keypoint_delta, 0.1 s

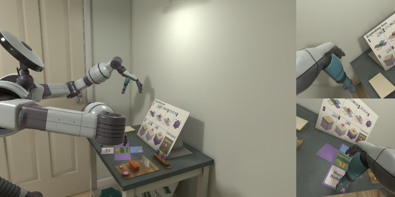R -202 550 1239, 6 100 2, 99 -6 12, 119, tips 21 -13 152, 34 129 154, 9 126 155. L -121 302 1681, 0 100 0, -93 0 -36, 119, tips 22 14 152, 30 -130 154, 6 -130 154. Base. Camera 1400, 0 21 98, 100 -2 0

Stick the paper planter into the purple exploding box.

R500499500t500500500i500500500m501504500 L500500500 B500500500
